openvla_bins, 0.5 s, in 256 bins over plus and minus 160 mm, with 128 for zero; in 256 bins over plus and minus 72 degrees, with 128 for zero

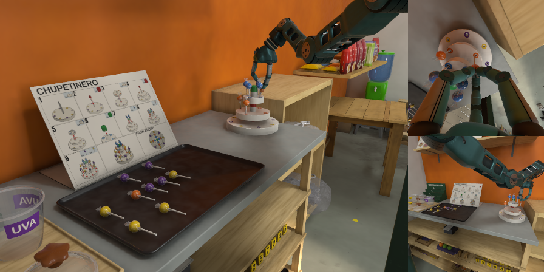R 251 -221 1358, -5 94 33, 97 12 -20, 5, tips 0 -11 153, 8 5 153, -10 6 154. Base. Camera 1237, -1 -94 -33

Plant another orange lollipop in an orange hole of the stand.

130 133 129 128 128 128 0 128 128 128 128 128 128 128 128 128 128 128 128
